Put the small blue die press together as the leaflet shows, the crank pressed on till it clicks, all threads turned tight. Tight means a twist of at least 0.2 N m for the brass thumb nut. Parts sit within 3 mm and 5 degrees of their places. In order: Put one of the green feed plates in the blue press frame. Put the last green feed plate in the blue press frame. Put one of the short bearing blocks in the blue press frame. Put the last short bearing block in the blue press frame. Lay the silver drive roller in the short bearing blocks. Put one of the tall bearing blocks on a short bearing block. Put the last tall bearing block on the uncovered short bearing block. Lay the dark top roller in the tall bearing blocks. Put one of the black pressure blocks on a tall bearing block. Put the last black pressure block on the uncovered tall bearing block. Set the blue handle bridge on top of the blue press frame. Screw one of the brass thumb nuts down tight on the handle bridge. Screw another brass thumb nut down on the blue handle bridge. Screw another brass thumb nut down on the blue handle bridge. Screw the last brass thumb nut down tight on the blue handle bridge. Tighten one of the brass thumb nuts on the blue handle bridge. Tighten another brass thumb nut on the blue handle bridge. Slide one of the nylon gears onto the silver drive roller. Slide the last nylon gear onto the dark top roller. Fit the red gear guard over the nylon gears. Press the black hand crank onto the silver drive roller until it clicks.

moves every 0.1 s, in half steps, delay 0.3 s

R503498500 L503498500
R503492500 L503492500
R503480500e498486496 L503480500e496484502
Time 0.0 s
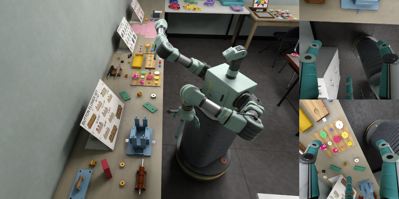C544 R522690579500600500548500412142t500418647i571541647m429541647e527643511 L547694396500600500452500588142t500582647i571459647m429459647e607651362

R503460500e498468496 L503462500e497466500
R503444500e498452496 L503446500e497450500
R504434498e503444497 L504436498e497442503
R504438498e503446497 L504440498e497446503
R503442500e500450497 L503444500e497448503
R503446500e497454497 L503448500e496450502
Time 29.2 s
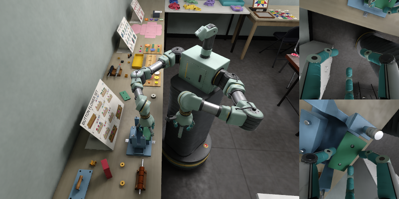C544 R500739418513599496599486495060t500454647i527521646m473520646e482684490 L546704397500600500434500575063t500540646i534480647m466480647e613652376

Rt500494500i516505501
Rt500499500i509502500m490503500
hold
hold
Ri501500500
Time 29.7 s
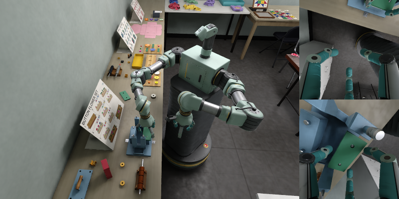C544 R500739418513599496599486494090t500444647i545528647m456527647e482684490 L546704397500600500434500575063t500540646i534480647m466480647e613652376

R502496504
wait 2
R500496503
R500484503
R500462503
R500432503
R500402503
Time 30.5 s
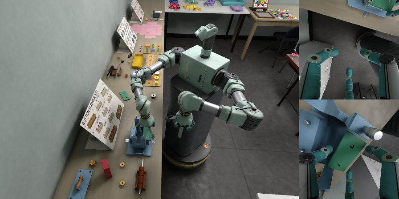C544 R500738418513599496599486494092t500446647i547527647m454527647e482683491 L546704397500600500434500575063t500540646i534480647m466480647e613652376

R498380509
R494370519500498500500
R486382541500494500500
R471406570502490501500
R459444597500486503500
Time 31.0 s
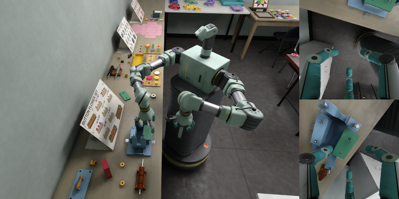C544 R499717419513599496599487495092t500446647i547527647m454527647e481669491 L546704397500600500434500575063t500540646i534480647m466480647e613652376

R451484611502484504500e448494590
R450518618502482504500e448516600
R449536617503482503500e453526600
R450542616502482504500e458530607
R450542616502482504500
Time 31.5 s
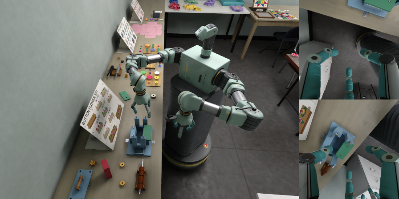C544 R491707439511599497599489505092t500446647i547527647m454527647e471662508 L546704397500600500434500575063t500540646i534480647m466480647e613652376

R452544617502482504500
R452544617502484504500
R452544617502484504500
R452544614500484503500
R452544614500482503500
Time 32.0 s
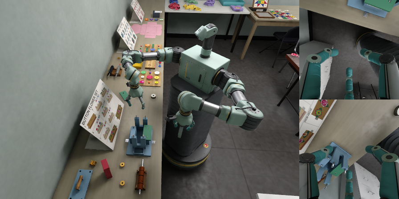C544 R480716462508600499598492517092t500446647i547527647m454527647e464667528 L546704397500600500434500575063t500540646i534480647m466480647e613651376

R452544614500482503500
R452542614500482506500
R450544616500484506500
R452542614500484506500
R453544615500484503500
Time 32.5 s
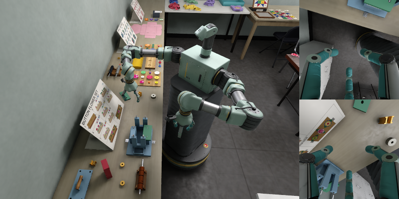C544 R467727490506600500595495531092t500446647i547527647m454527647e463672560 L546704397500600500434500575063t500540646i534480647m466480647e613652376

R452544614499482504500
R452542614499482504500
R454544608500484506500
R459546597500486506500
R470546572500490503500
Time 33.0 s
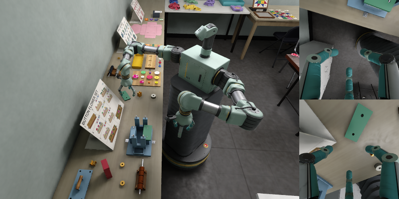C544 R456738515502600500590498544092t500446647i547527647m454527647e470675584 L546704397500600500434500575063t500540646i534480647m466480647e613652376

R483540541
R497530516
hold
R503502500500500503500
hold
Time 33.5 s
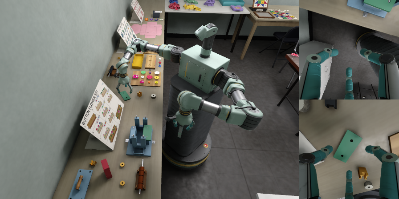C544 R449748529501600500587499550092t500446647i547527647m454527647e476677594 L546704397500600500434500575063t500540646i534480647m466480647e613652376

R503496500
hold
hold
hold
R504498495
hold
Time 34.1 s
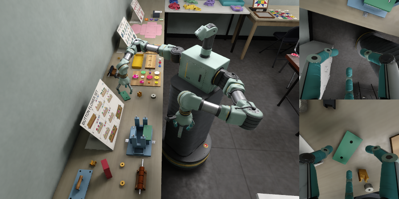C544 R449748529500600500587500550092t500446647i547527647m454527647e476677594 L546704397500600500434500575063t500540646i534480647m466480647e613652376

hold
R504496498
hold
hold
hold
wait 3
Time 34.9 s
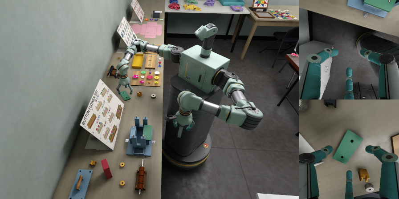C544 R449748529500600500587500550092t500446647i547527647m454527647e475677593 L546704397500600500434500575063t500540646i534480647m466480647e613652376

R503516503
R505536504
R505550504
R504548501
R503536500
R503524500
hold
R503502500
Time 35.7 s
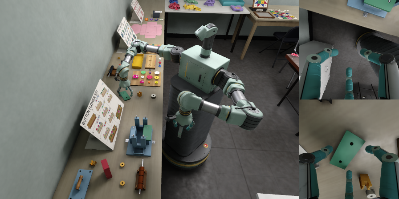C544 R450757529500600500587500550092t500446647i547527647m454527647e475680592 L546704397500600500434500575063t500540646i534480647m466480647e613652376

hold
hold
Rt500505500i496497500m504497500
hold
hold
Rt500505500i496498500m504498500
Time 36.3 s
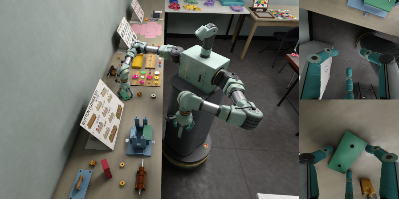C544 R450759529500600500587500550091t500447647i547527647m454527647e475681592 L546704397500600500434500575063t500540646i534480647m466480647e613652376

Ri496498500m504498500
Rt500505500i496498500m504498500
Rt500505500i496498500m504497500
Rt500500499i496497500m504497500
Rt500499500i496497500m500499500
Ri496497500
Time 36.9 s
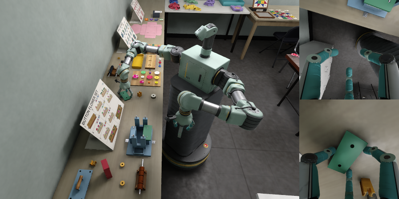C544 R450759529500600500587500550077t500454647i541524647m459524647e475681592 L546704397500600500434500575063t500540646i534480647m466480647e613652376

Ri500499500m499500500
Rt500505499i495497499m506497499
Rt500510498i490494498m512493498
Rt500513498i485491497m516491497
Ri488491497m512492497
Rt500516498i490490498m509491498
Ri493490498m505491499
Rt500514498m505490499
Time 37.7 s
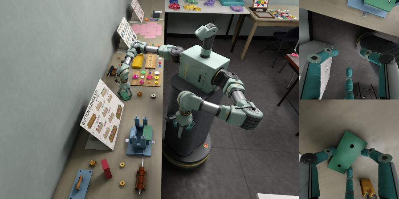C544 R450759529500600500587500550065t500454646i532521646m469521646e475681592 L546704397500600500434500575063t500540646i534480647m466480647e613652376

Ri494489497
Ri494488498m505489498
R503484500
R503462500
R502430494500502500500i496488498m504489498
R504400483
R513394458500506500500
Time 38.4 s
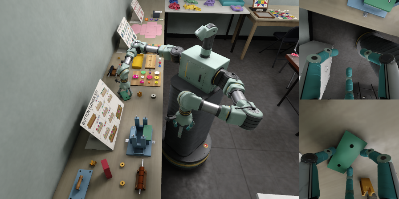C544 R450758529500600500587500550065t500454647i531521646m468520646e475681592 L546704397500600500434500575063t500540646i534480647m466480647e613652376

R522406426500512500500i497488498m503490498
R527428399501516498500e457482418
R530444383501518498500e453484398
R529454377500518500500i489493497m510493497
R532458377500518500500
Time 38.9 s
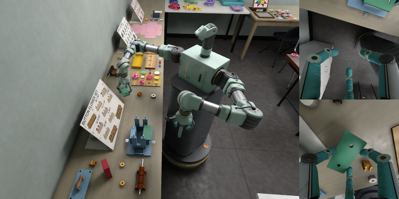C544 R452738518500600500590500544065t500453647i532519646m468520646e471675586 L546704397500600500434500575063t500540646i534480647m466480647e613651376

R532458377500518500500
R533458376500518500500i493492497m507491497
R533458376499520502500i496492498
R533458376499520502500
R532460377499520502500i497491498m505489497
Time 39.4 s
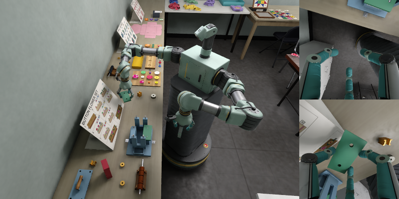C544 R459729490500600500595499531061t500454647i527520645m471521646e463672561 L546704397500600500434500575063t500540646i534480647m466480647e613652376

R531460376500518500500
R532458377500518500500
R532458377498518499500
R532458377497520500500t500515497i497491498m504489498
R531458379499520502500
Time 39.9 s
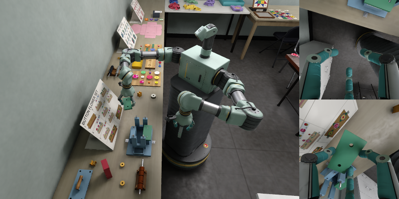C544 R466720462500600501599500517061t500453647i528520645m471521645e464668532 L546704397500600500434500575063t500540646i534480647m466480647e613652376

R531462379499518502500
R531468381499518502500
R528488392499516502500
R524514407499514502500i498491498m504488498
R518540433499512502500
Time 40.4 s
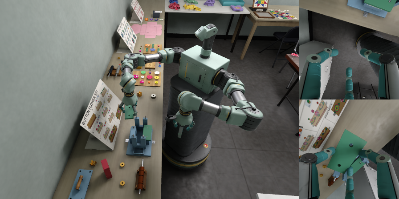C544 R472713437501600500600499503062t500453647i528519645m471520645e470663510 L546704397500600500434500575063t500540646i534480647m466480647e613652376

R511558459i499491499
R506564481
R502562494
R502560501
R502558504
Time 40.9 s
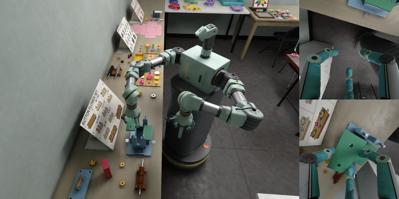C544 R476721419500600500600500494062t500453647i528519645m470520645e482667490 L546704397500600500434500575063t500540646i534480647m466480647e613652376

R502552504i500492499m503488498
R502544504
R500530503
hold
hold
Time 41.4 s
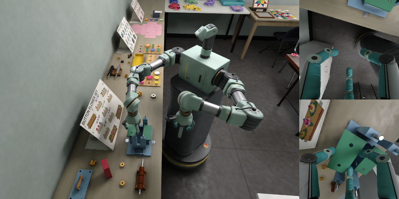C544 R476734419500600500600500494062t500453647i528519645m470520645e482675490 L546704397500600500434500575063t500540646i534480647m466480647e613652376

R502498504i501491499
hold
hold
hold
hold
R499496507
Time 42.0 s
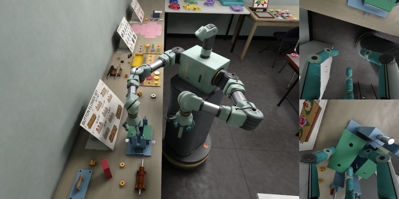C544 R476736419500600500600500494062t500452647i529518645m470520645e482677490 L546704397500600500434500575063t500540646i534480647m466480647e613652376

R498496509
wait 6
R504498501500504503500
R508502499500508506500
R508506499
R507512501
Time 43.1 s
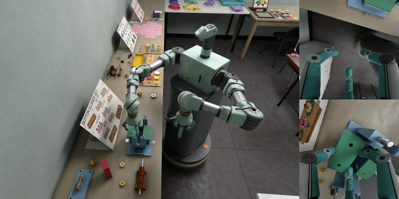C544 R476736420500600500600500494062t500452647i529518645m470520645e481677491 L546704397500600500434500575063t500540646i534480647m466480647e613652376

R503514503502500501500
R502514504
R500510503
R500506503
hold
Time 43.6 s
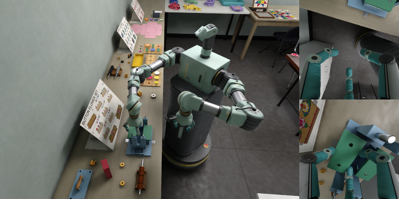C544 R477739419497600501600503491062t500452647i529518645m470519645e482678490 L546704397500600500434500575063t500540646i534480647m466480647e613652376

hold
R502500504t500513499i501494500m504494499
Rt500504500i500498500m501497500
Rt500499500i501500500m499500500
Rt500498500i502501500m498501500
Rt500497500i504502500m496501500
